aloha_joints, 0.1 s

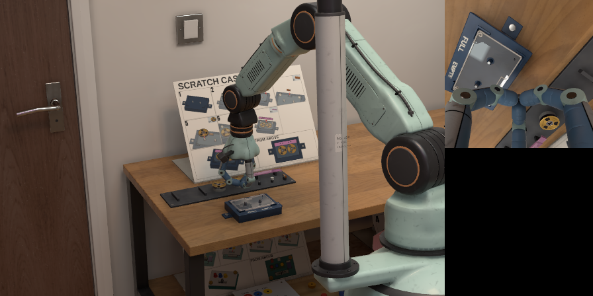R joints -22 41 88 -5 42 14, 510 210 53, 2 1 -100, 98 19 2, 4, tips 0 -10 132, 8 5 132, -9 5 132. Torso joints 268. Camera -1219 729 879, 90 -24 -37, -27 -96 -2
[-0.376, 0.719, 1.534, -0.080, 0.734, 0.241, 0.03, 0.000, -0.010, 0.132, 0.008, 0.005, 0.132, -0.009, 0.005, 0.132, 0.268]

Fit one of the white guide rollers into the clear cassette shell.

[-0.425, 0.704, 1.588, -0.083, 0.705, 0.326, 0.01, 0.000, -0.010, 0.132, 0.007, 0.004, 0.132, -0.007, 0.004, 0.131, 0.268]
